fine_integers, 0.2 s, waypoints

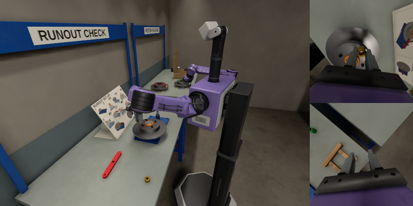R 452 -421 1035, 45 -19 -87, -37 -93 1, 40. L 427 287 995, -1 0 -100, 99 -12 -1, 27. Base. Camera -217 905 1551, 57 -70 -43, -79 -61 -4
45217,-42093,103483,28902,-5445,7560,4050,42714,28739,99463,-23484,-20781,36,2681,0,0,0

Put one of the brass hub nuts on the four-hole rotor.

45216,-42070,103487,28906,-5441,7559,4050,41674,26782,99067,-22492,-21939,116,1678,-2,0,6
